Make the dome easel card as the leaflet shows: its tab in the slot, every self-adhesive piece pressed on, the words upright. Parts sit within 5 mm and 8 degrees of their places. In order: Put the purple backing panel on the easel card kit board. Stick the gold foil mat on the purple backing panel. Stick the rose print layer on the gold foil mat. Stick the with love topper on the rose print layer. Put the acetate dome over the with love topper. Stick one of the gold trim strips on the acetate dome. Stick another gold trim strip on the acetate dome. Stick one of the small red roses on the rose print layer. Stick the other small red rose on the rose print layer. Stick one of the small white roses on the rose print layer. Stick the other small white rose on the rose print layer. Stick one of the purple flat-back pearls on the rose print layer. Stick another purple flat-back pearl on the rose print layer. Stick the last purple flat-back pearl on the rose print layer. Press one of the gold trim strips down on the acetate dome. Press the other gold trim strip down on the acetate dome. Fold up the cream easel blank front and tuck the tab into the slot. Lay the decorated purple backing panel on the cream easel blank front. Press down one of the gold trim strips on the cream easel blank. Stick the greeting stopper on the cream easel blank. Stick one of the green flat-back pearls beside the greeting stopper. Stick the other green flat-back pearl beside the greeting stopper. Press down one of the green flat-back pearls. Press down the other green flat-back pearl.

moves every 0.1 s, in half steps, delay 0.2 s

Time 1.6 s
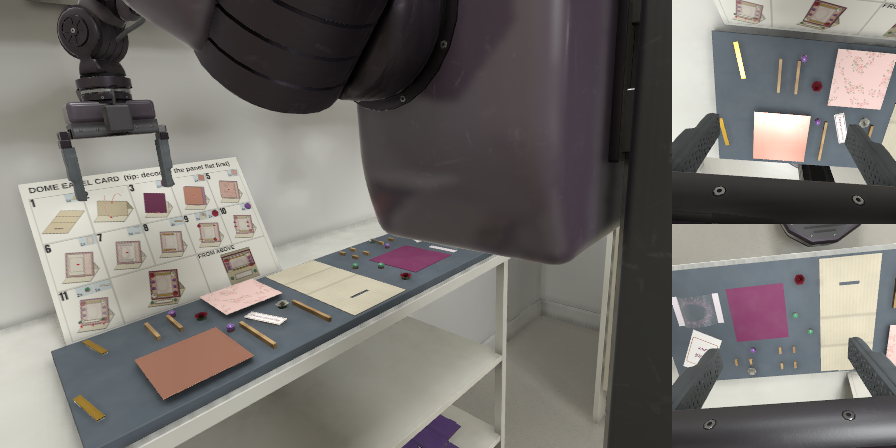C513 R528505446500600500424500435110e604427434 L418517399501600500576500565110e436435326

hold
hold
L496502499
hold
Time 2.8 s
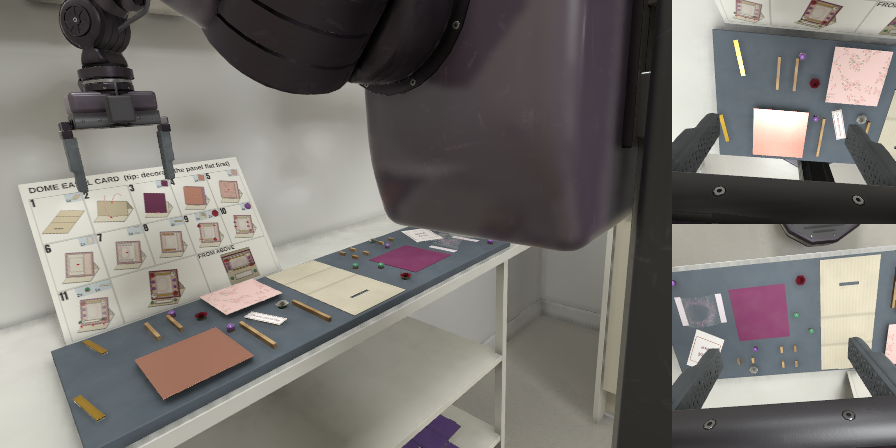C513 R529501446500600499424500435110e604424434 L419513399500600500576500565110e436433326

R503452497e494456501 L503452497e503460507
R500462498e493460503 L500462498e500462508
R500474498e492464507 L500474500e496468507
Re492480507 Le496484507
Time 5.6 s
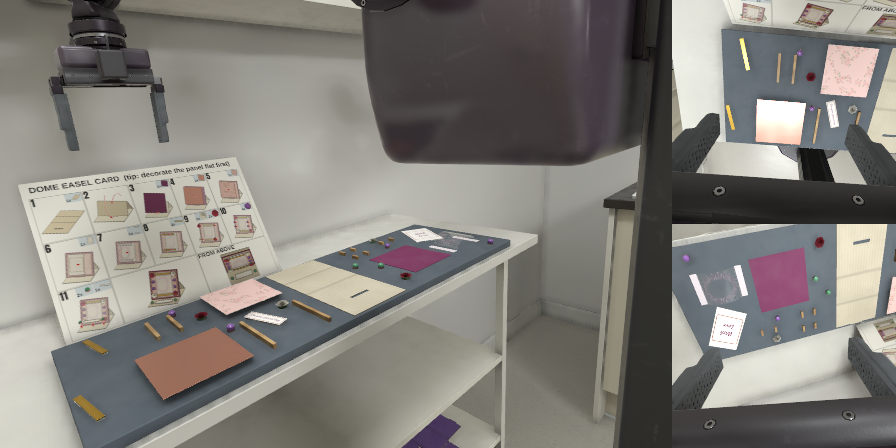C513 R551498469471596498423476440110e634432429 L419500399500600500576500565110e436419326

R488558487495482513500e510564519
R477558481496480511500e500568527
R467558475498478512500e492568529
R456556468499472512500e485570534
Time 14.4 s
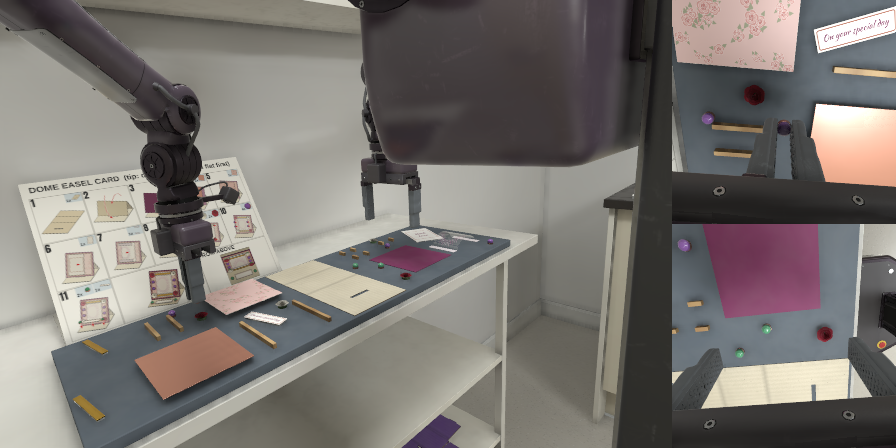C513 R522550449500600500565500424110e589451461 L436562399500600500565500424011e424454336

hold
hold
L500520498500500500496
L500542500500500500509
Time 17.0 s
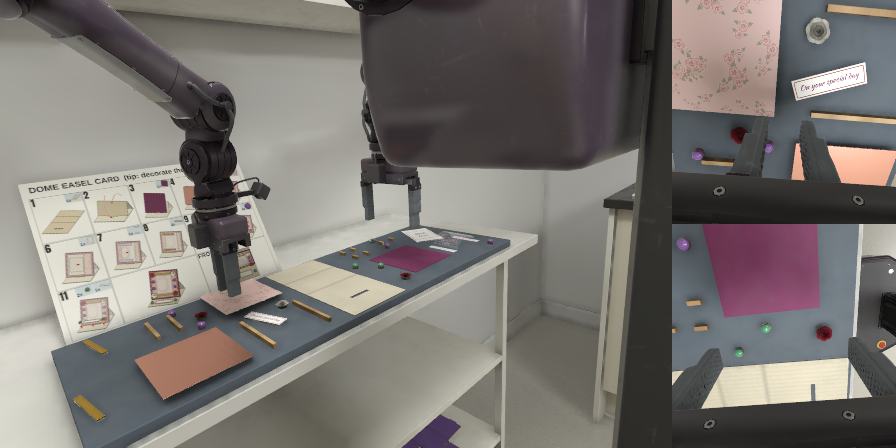C513 R522550448500600500565500424110e589452460 L452562406500600501565501424027e428456345

L538498512500500500500
L510498500
hold
hold
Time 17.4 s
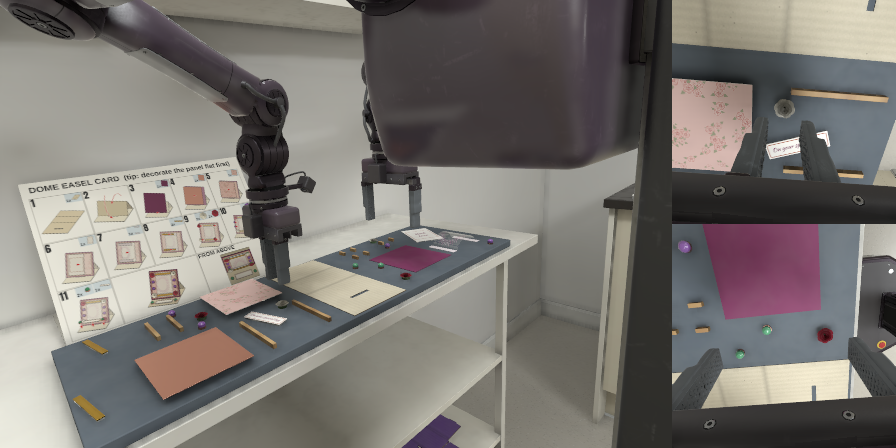C513 R522550449500600500565500424110e589452460 L468562413500600500565500424027e434458356

hold
hold
L502520498
L500540498
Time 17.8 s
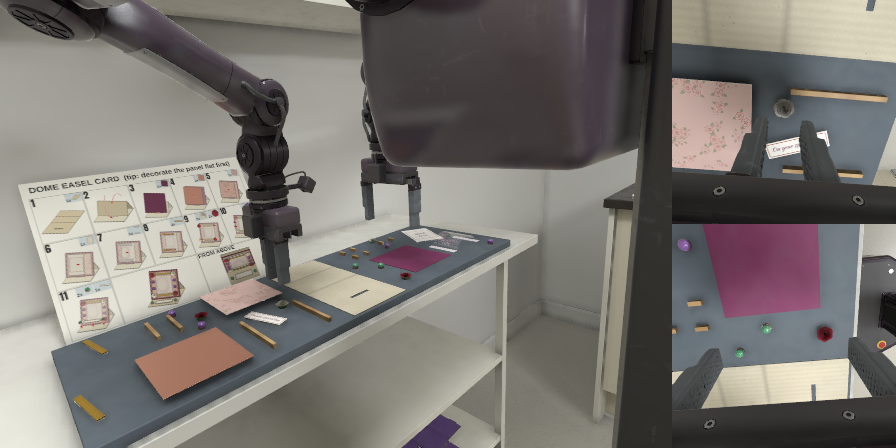C513 R522550449500600500566500424110e589452460 L468562413500600500565500424027e434458356

L500546498e509524514
L500544498
L500528498
L499512496500500500488
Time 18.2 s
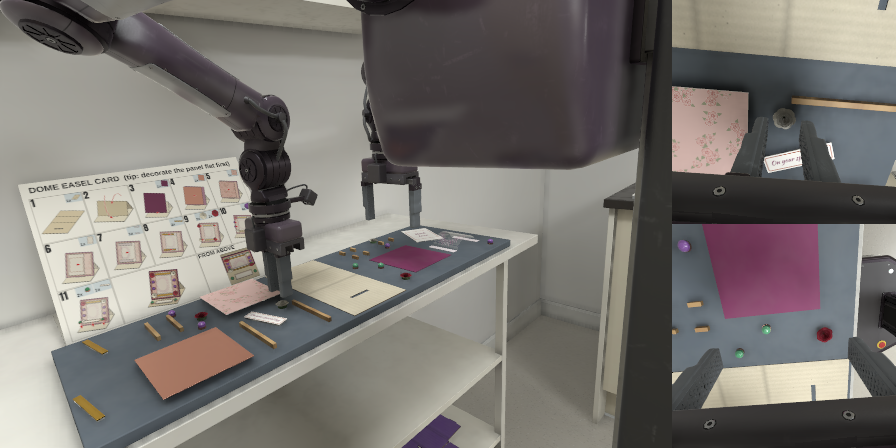C513 R522550449500600500565500424110e589452460 L468569413500600500565500424027e435462358

L500502498
hold
hold
L500494498
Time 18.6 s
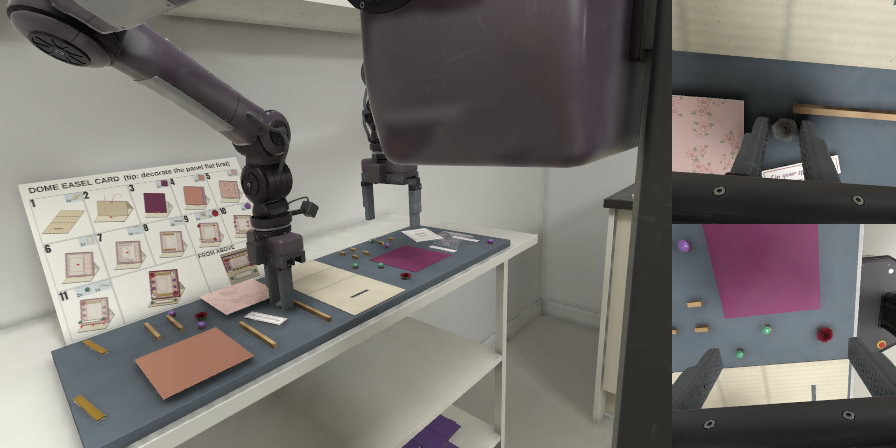C513 R522550449500600500565500424110e589452461 L468574413500600500565500424027e436464359

L498474498
L493452494
L468448489
L436454484
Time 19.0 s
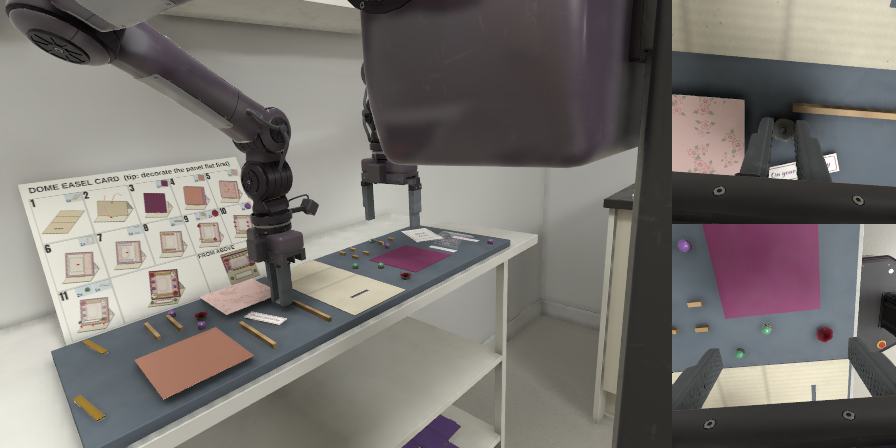C513 R522550449500600500565500424110e589452461 L468571413500600500565500424018e435463359

L409474477e473474453
L395492474e475486454
L391498475e479492457
L395500476e485494466
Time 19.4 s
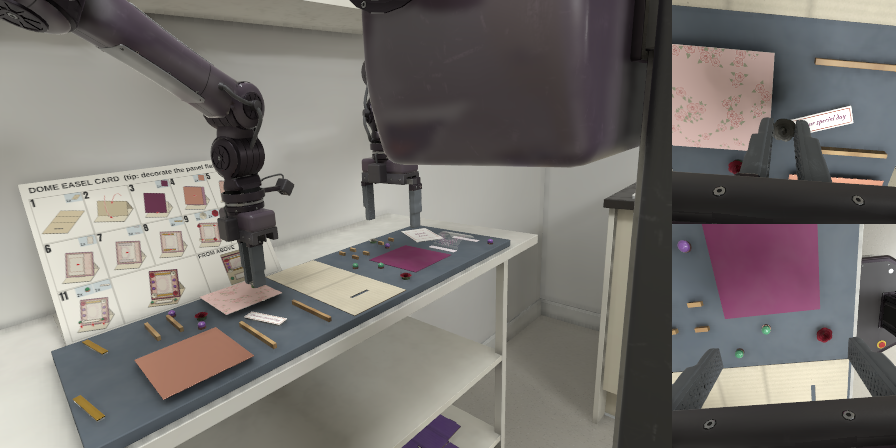C513 R522550449500600500565500424110e589451461 L455562410500600500565500424018e430456350

L412498479
L436498482
L467498491
L493498496
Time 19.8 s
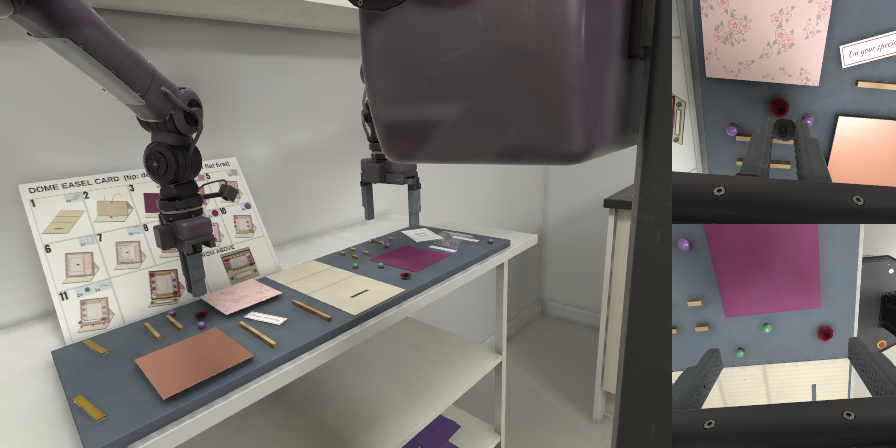C513 R522550449500600500565500424110e589451461 L432562406500600500565500424018e426455341

hold
hold
hold
hold
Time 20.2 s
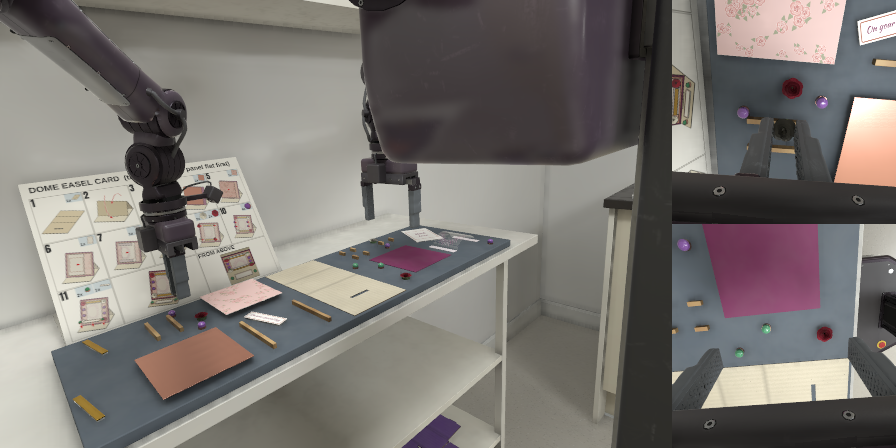C513 R522550449500600500565500424110e589451461 L428562405500600500565500424018e425455340

L500522498500500500496
L500542498500500500509
L502548498
L500542498
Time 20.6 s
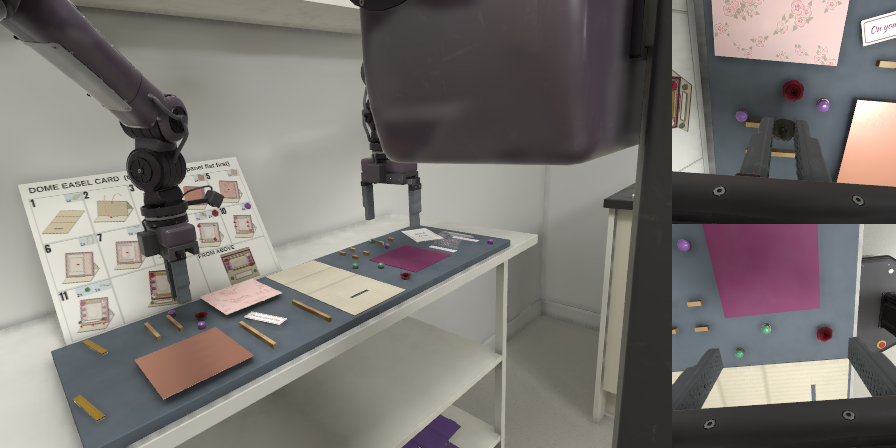C513 R522550449500600500565500424110e589451461 L428565405500600500565500424018e426456341

L500526498
L503510497502500500510
L503502497502500500506
hold
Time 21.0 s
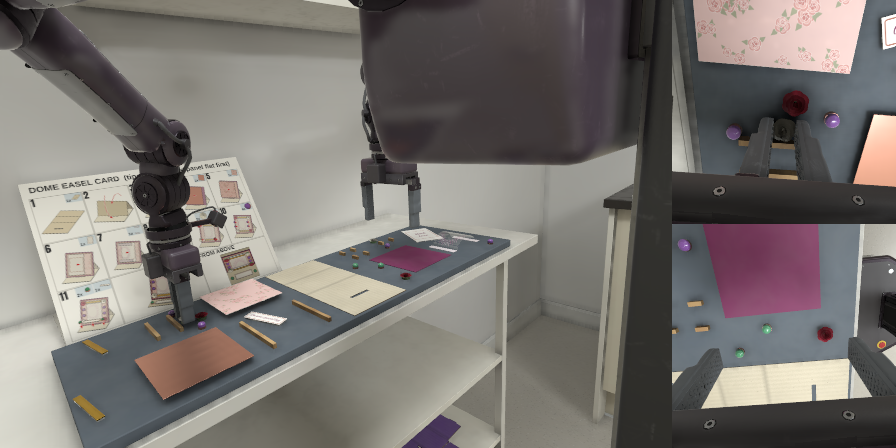C513 R522550449500600500565500424110e589451461 L428573405500600500565500424025e426461343

hold
hold
hold
hold
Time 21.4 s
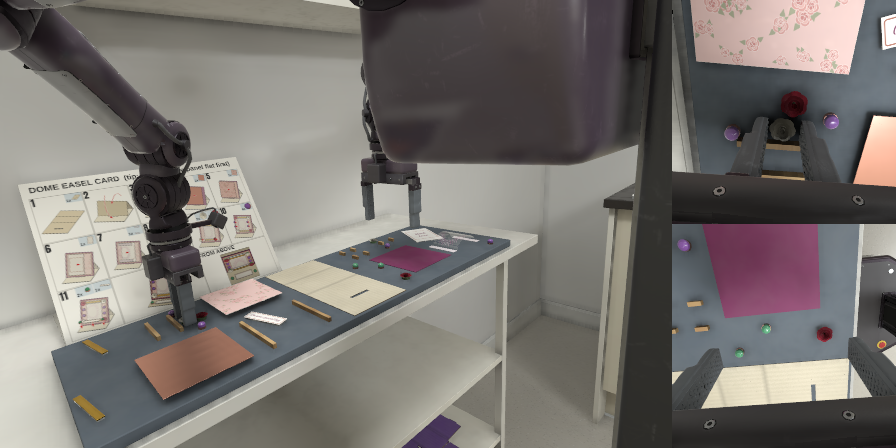C513 R522550449500600500565500424110e589451461 L428573405500600500565500424024e426462342

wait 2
L502470498
L511442498500496500540
L545444491500486500540e501470496
L585462485500476500540
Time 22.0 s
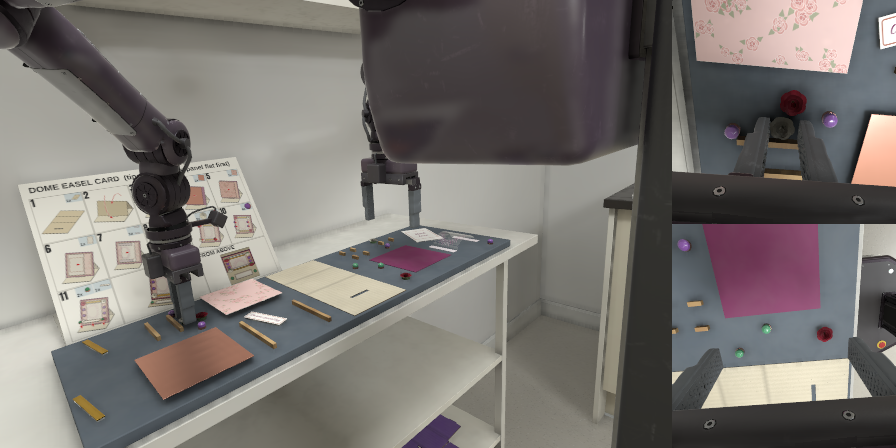C513 R522550449500600500565500424110e589451461 L428571405500600500565500424024e426460342

L610478482500468500540
L616492482498464500540
L601500485498470500530
L578502488500478498500
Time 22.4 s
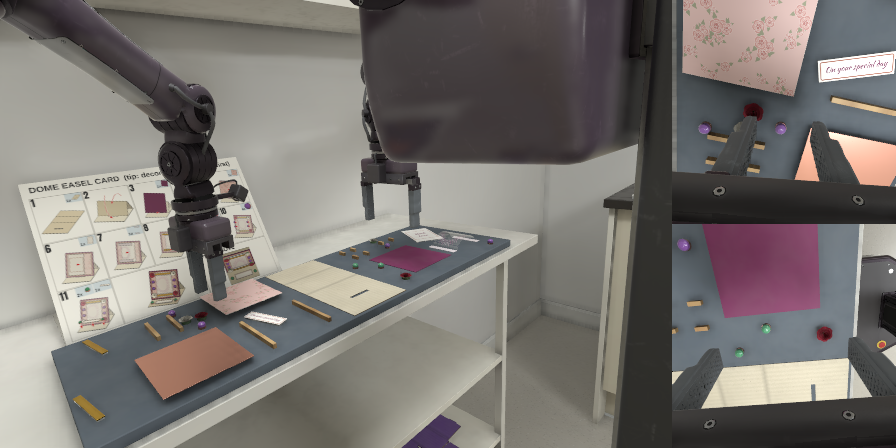C513 R522550449500600500565500424110e589451461 L444562403500600501577501436054e425456340

L542500493500486498500
hold
L499498496500500500500
L499500496e505494507
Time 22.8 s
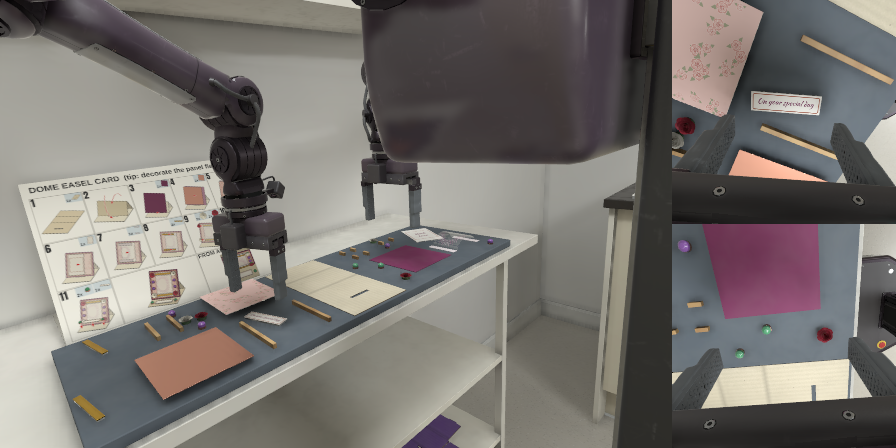C513 R522550449500600500565500424110e589451461 L461562400500600500587500451084e427459344

hold
hold
hold
hold
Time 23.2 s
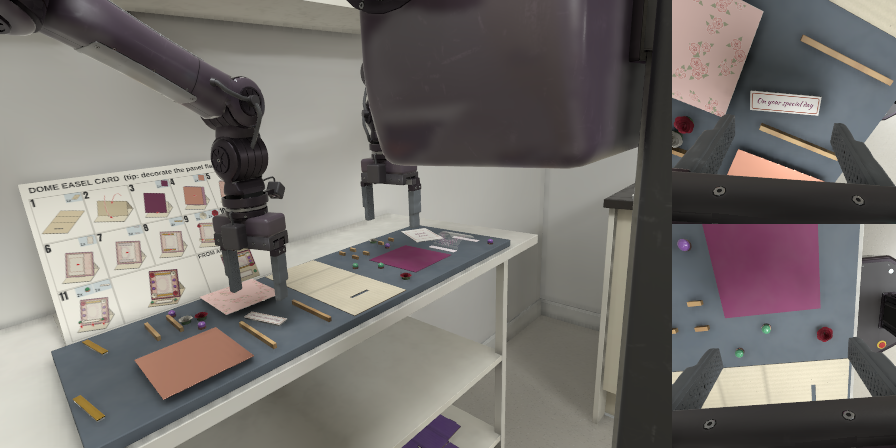C513 R522550449500600500565500424110e589452461 L461562400500600500587500451084e427459344

hold
L499498496
hold
hold
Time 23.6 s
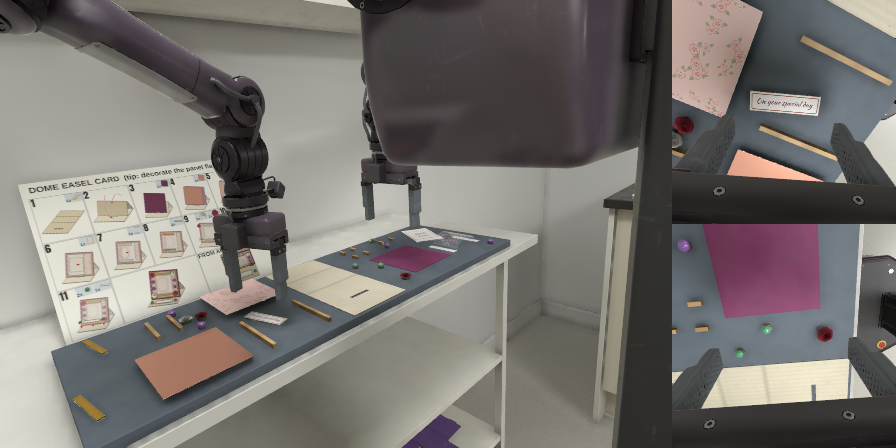C513 R522550449500600500565500424110e589452461 L461562400500600500587500451084e427458344

hold
L502522498
L502544500
L500552498
L500546498
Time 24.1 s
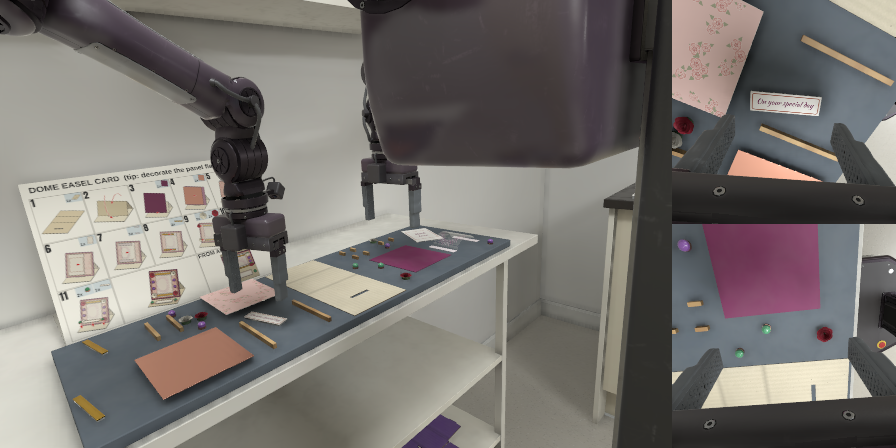C513 R522550449500600500565500424110e589452460 L461564400500600500587500451084e427460345

L502530498
L500514498502500500488
hold
L501498496500500500500
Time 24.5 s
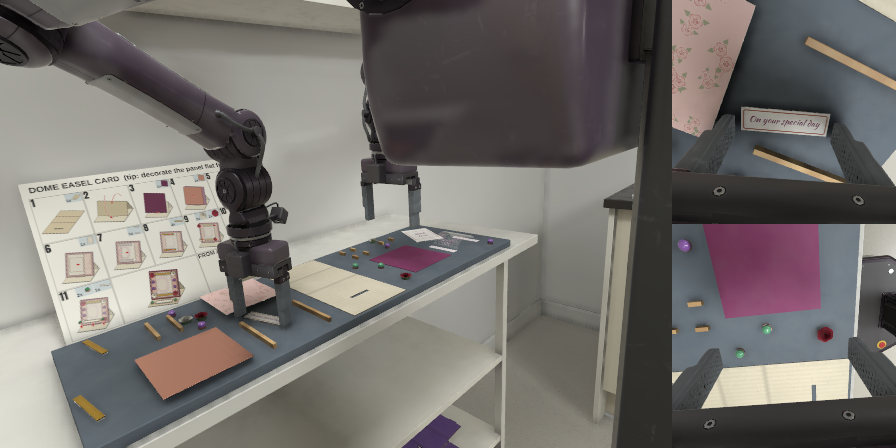C513 R522550449500600500565500424110e589452461 L461574400500600500587500451084e428465347

hold
L502494498
L500472498
L495446495
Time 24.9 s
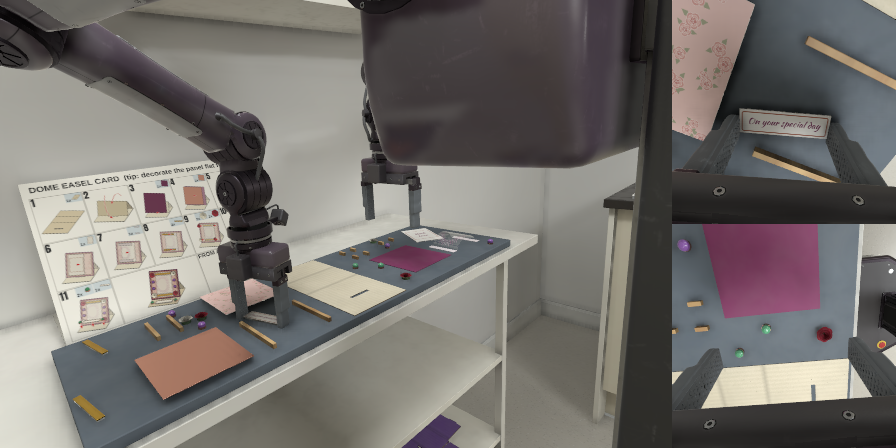C513 R522550449500600500565500424110e589452461 L461574400500600500587500451076e428466347

L463442480500492500500e485462464
L430454465500484500500e478466440
L406474453500478500500e474482421
L391492444500474500500e479494418
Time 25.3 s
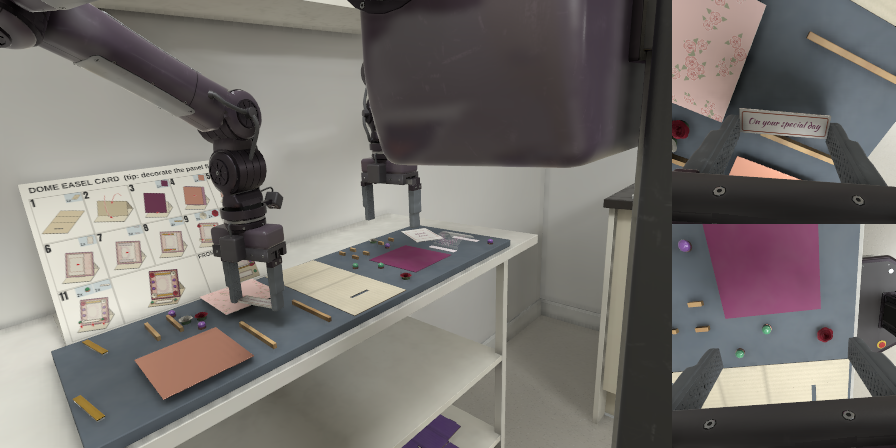C513 R522550449500600500565500424110e589451461 L458565399500600500588500453076e426460342

L385498443500474500500e485498425
L387500445500474500500e491500435
L391500446500474500500e496500444
L393498447500476502500
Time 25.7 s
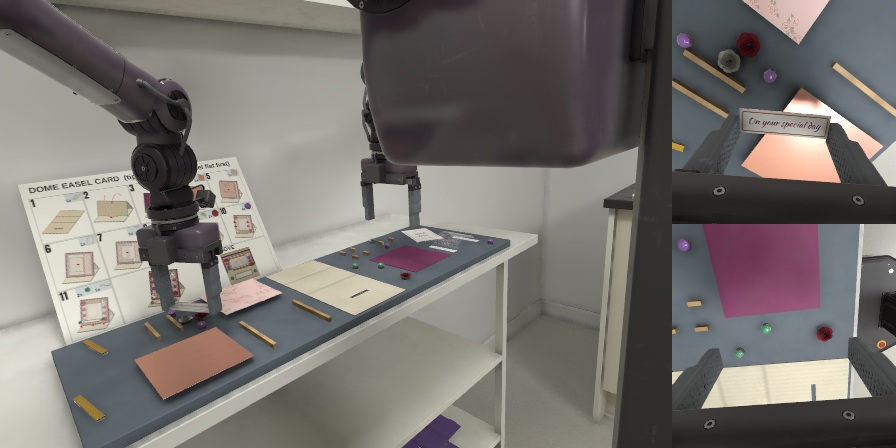C513 R522550449500600500565500424110e589451461 L434562388500600500596500471076e421457324

L408498454500480502500
L430500465500484500500
L463498482500490500500
hold
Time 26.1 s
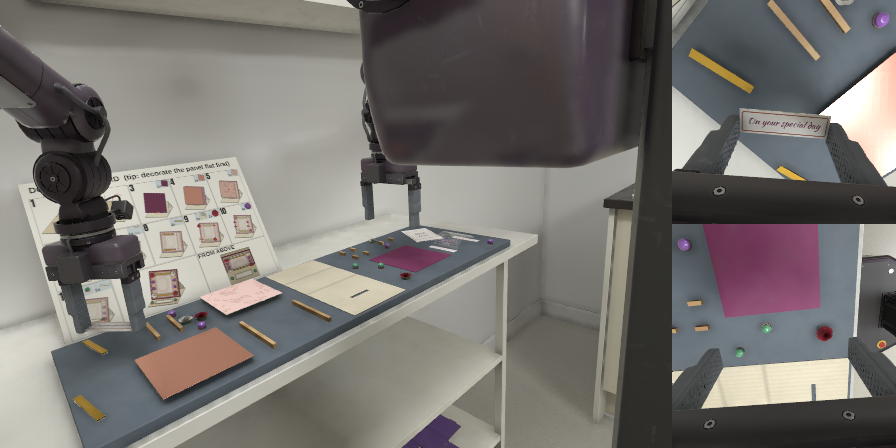C513 R522550449500600500565500424110e589451461 L411562377500600500599500488076e420458311

L502498498
L504498499
hold
hold
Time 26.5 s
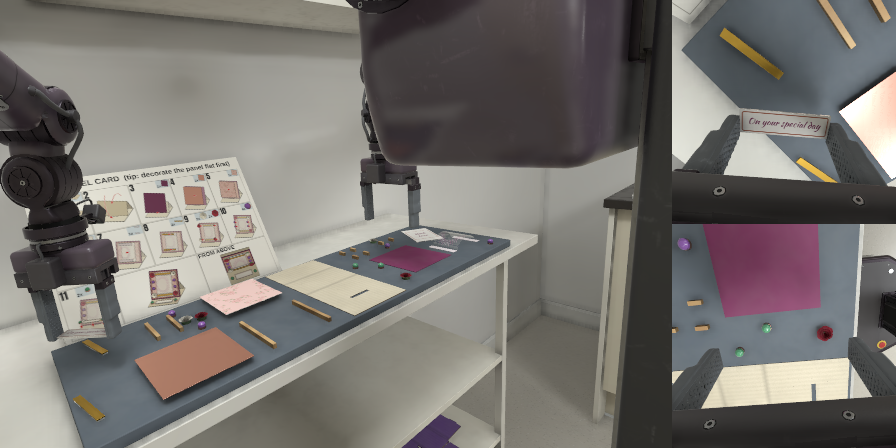C513 R522550449500600500565500424110e589451461 L406562374500600500600500493076e420458310

L504498501
hold
hold
hold
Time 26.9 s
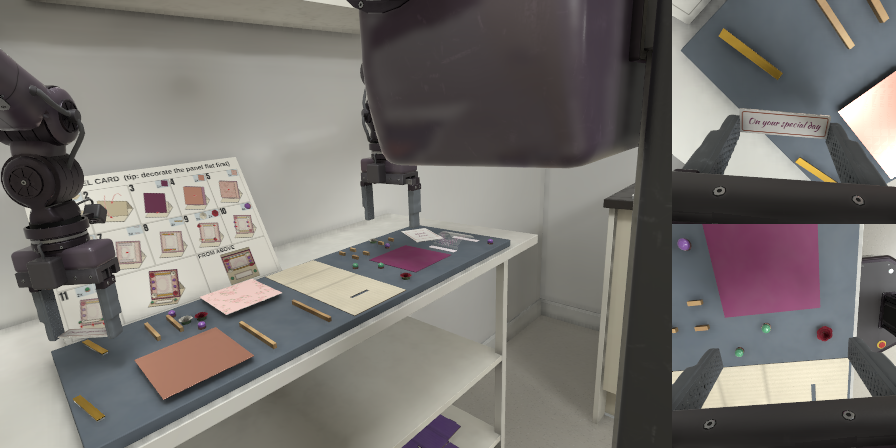C513 R522550449500600500565500424110e589451461 L406562375500600500600500493076e420458310

L502522498500500500509
L502544500
L502552500
L502546500e499516524
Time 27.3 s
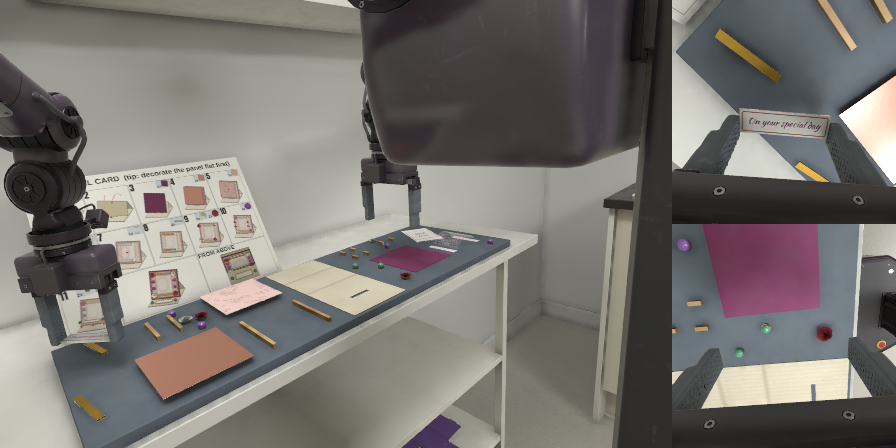C513 R522550449500600500565500424110e589451461 L406566375501600500600499493076e420459310

L502528498
L502508498500500502510
L503502497500500502505
hold
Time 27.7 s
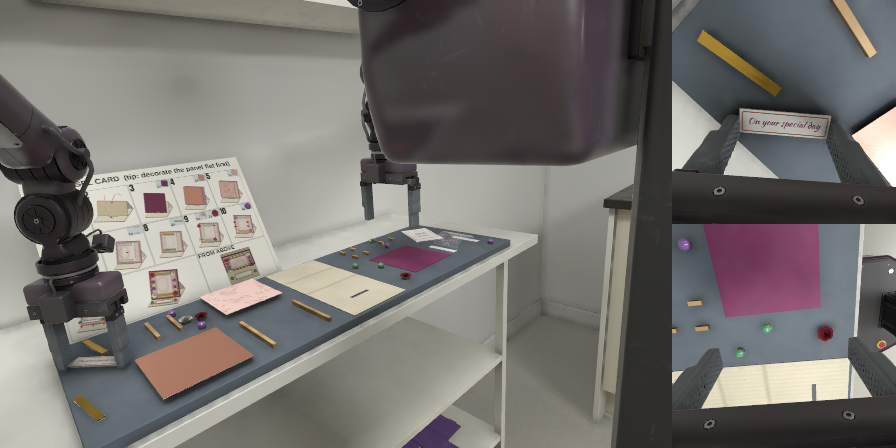C513 R522550449500600500565500424110e589451461 L406574375500600500600500493082e420463314

hold
hold
hold
hold
L502470498
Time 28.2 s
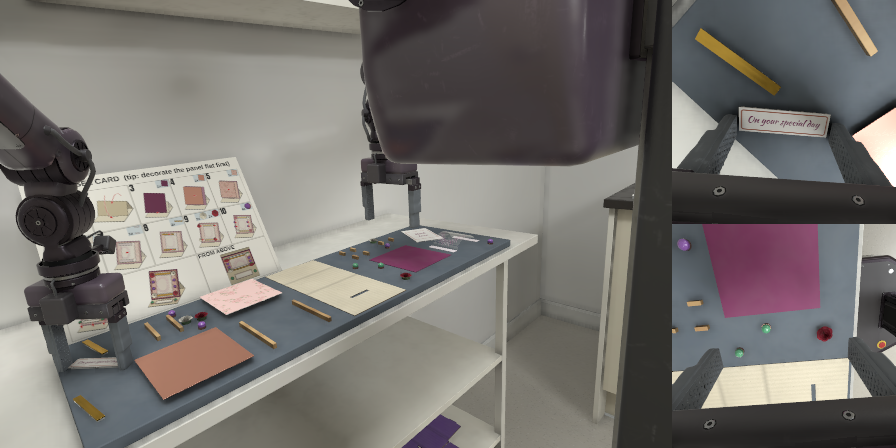C513 R522550449500600500565500424110e589451461 L406574375500600500600500493081e420463314

L502444498
L502438498
L502444498
L502464500
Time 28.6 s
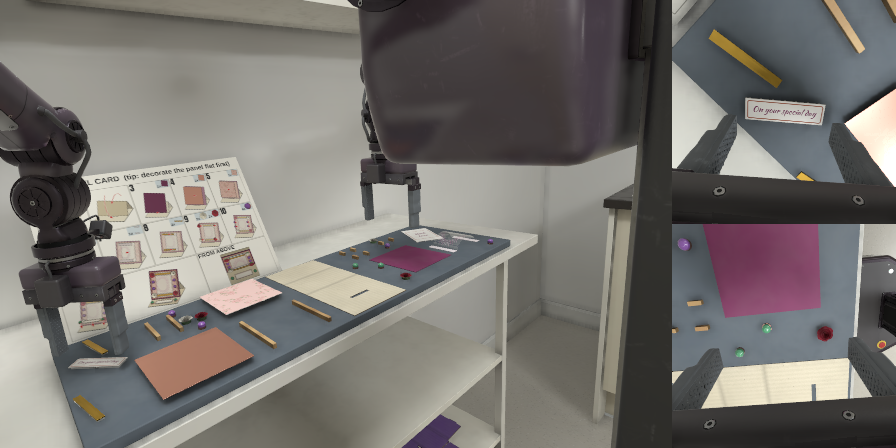C513 R522550449500600500565500424110e589451461 L406567375499600500600501493081e420460312

hold
hold
hold
hold
